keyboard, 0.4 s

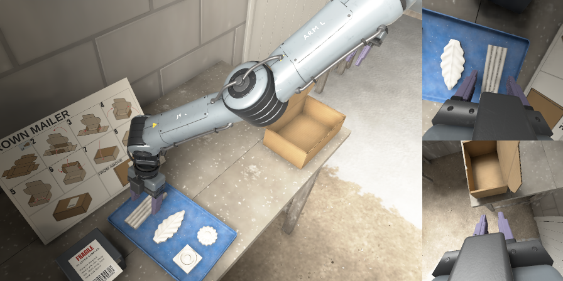R 522 642 982, -39 84 -39, -71 0 71, 26. L -168 814 496, -12 98 -17, -83 0 56, 66. Base. Camera 1630, 2 74 67, 100 -3 0

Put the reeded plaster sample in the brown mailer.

L> f15 w1
